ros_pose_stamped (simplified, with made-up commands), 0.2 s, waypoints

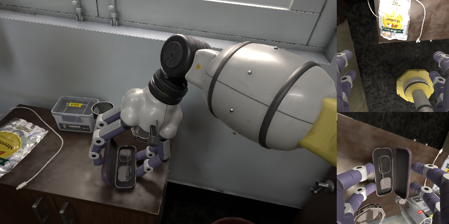R 851 -210 54, -5 44 -90, -12 89 44, 94, tips 29 -59 235, 29 61 235, -29 60 235, -29 -60 235. L 769 194 278, 0 0 -100, -21 -98 0, 202, tips 29 117 235, 29 -117 235, -29 -117 235, -29 117 235. Camera 409 -320 575, 78 -1 -62, 4 -100 7
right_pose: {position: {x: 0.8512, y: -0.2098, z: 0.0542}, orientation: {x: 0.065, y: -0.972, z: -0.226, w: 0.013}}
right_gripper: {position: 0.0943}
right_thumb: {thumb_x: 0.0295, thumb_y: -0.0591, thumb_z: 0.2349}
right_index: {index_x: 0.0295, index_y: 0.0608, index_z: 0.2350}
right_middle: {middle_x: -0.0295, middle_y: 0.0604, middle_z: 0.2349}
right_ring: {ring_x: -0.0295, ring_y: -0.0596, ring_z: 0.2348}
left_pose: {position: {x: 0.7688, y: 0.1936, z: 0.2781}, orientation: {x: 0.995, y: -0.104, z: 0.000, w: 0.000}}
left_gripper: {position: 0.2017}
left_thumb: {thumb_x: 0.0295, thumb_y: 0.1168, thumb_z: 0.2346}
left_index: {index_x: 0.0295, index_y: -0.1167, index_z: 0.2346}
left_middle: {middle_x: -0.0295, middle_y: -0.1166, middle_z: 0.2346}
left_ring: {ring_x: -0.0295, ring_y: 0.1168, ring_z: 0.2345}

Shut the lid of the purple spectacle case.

right_pose: {position: {x: 0.8513, y: -0.2166, z: 0.0530}, orientation: {x: 0.064, y: -0.963, z: -0.262, w: 0.016}}
right_gripper: {position: 0.0866}
right_thumb: {thumb_x: 0.0295, thumb_y: -0.0581, thumb_z: 0.2339}
right_index: {index_x: 0.0295, index_y: 0.0578, index_z: 0.2340}
right_middle: {middle_x: -0.0295, middle_y: 0.0584, middle_z: 0.2339}
right_ring: {ring_x: -0.0295, ring_y: -0.0576, ring_z: 0.2338}
left_pose: {position: {x: 0.7689, y: 0.1935, z: 0.2779}, orientation: {x: 0.995, y: -0.104, z: 0.000, w: 0.000}}
